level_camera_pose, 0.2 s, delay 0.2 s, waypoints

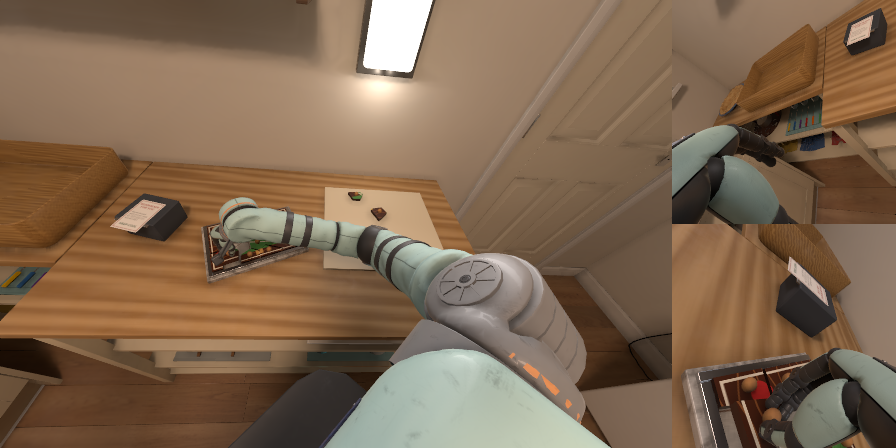R -243 520 355, 0 100 0, -82 0 57, 7, tips 13 29 104, 20 49 105, 6 48 105. L -519 277 -130, 0 100 0, 67 0 -74, 81, tips 13 10 103, 18 -89 104, 3 -90 105. Base. Head -42 42. Camera 579, 7 73 68, 100 -9 0
R439630339500600500418500557007t500500500i500500500m500500500 L370569218500600500567500426081t500500500i500500500m500500500 B500500500 E500500

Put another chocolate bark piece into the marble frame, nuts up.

R439634339500600500417500556000t501510497i499496499m500495498 B500500501
